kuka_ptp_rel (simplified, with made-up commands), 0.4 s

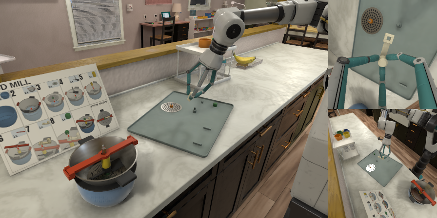R joints 119 61 -116 117 -92 65 52, 511 -195 138, 35 12 -93, -93 -4 -36, 18, tips 0 -14 199, 14 8 199, -14 8 198. Torso joints 403. Base. Camera 24 437 504, 63 -61 -48, -69 -72 2

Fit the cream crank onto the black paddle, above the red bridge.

PTP_REL {A1 0.00, A2 -1.23, A3 1.35, A4 5.22, A5 -7.74, A6 -3.51, A7 -4.80}
GRIP(3.4)
